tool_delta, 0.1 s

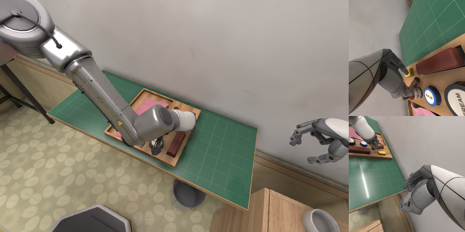R 398 368 197, 0 100 0, -27 0 96, 39, tips 14 23 134, 26 78 136, 7 79 135, -11 43 71. L 67 502 366, -11 76 64, -99 -6 -11, 22, tips 14 -24 134, 16 -76 136, 7 -47 80, -11 -43 71. Base. Camera 574, 7 78 62, 100 -9 0

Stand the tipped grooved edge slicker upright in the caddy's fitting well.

R500500500500500500499t500500500i500500500m500500500r500500500 L501499502500500500495t500498499i500506499m500500501r500500500 B500500500
